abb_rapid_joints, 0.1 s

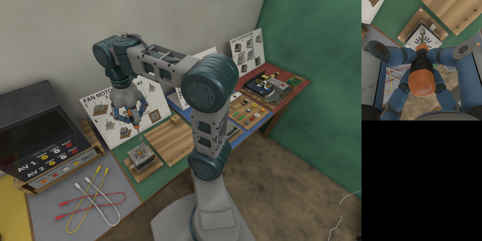R joints 16 -54 0 98 0 82 -157, 478 152 1100, 0 0 -100, -97 -25 0, 27, tips 0 -23 156, 23 0 156, 0 23 156, -20 0 156. Torso joints 592. Base. Camera 13 134 1562, 62 -24 -75, -37 -93 0
MoveAbsJ [16.4,-54.0,0.3,97.7,0.0,82.1,-156.6], vmax, fine, tool0;
g_MoveTo 27.2;
Set_thumb [0.0,-23.1,156.2];
Set_index [22.9,0.0,156.0];
Set_middle [0.0,23.0,156.4];
Set_ring [-20.5,0.0,156.2];
Set_torso [592.4];
Set_base [0.0,0.0,0.0];

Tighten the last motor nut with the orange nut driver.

MoveAbsJ [16.3,-53.9,0.5,97.6,0.1,82.0,-156.6], vmax, fine, tool0;
g_MoveTo 12.3;
Set_thumb [1.0,-4.0,146.9];
Set_index [-11.1,2.0,133.0];
Set_middle [3.0,-11.9,133.4];
Set_ring [6.7,2.0,141.0];
